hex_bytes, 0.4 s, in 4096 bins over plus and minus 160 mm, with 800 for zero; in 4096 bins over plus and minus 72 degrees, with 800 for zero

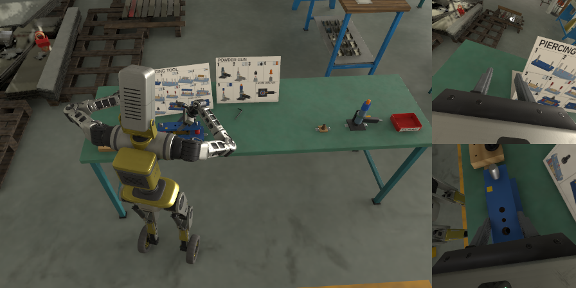R -230 1415 1244, -61 79 -3, -5 -1 100, 56. L -522 1272 1392, -15 53 84, 98 0 17, 48. Base. Camera 1518, -1 79 61, 100 1 0

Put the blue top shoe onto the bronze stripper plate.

7F97F782F8027F680458880080080080080080090D800800800
